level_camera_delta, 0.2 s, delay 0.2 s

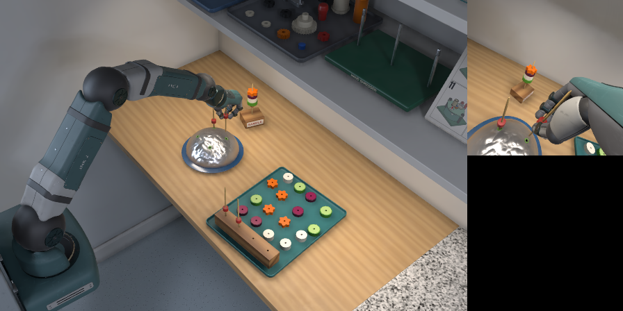R -33 1149 1366, -15 96 23, 86 1 52, 7, tips 15 35 124, 22 56 125, 4 59 125. Camera 1316, 0 70 72, 100 1 0

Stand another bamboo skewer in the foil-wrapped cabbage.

R500516500498495497493t501509498i499495498m500497499
